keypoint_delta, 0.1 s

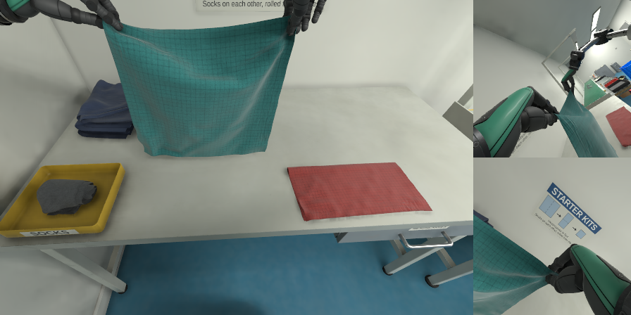R 105 125 460, -3 94 33, -9 -34 94, 0, tips 16 44 124, 23 51 126, 3 46 125, -12 47 122, -28 49 109. L -216 118 423, 76 62 20, -61 78 -11, 0, tips 14 -49 124, 22 -54 127, 2 -47 126, -12 -47 121, -27 -49 110. Base. Head -6 41. Camera 1319, 1 73 68, 100 -1 0

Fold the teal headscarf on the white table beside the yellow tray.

R502500501500501499500501499t504530484i496480491m502492496r500500500l500500500 L502500501499500499499500499t506469484i497523490m503509495r500499500l500500500 B499508500 E500501
